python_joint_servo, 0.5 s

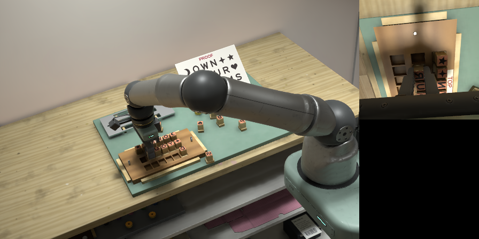R joints 1 56 -60 100 56 59 98, 438 -353 54, 0 0 -100, 0 -100 0, 17. Torso joints 513. Base. Camera 726 836 1107, -25 -75 -61, -91 40 -12
arm.servo_j([0.023, 0.972, -1.041, 1.746, 0.974, 1.036, 1.707])
arm.gripper.move(0.017)
torso.move(0.513)
base.move(0.000, 0.000, 0.000)

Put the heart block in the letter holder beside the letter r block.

arm.servo_j([0.022, 0.970, -1.041, 1.747, 0.973, 1.036, 1.707])
arm.gripper.move(0.032)
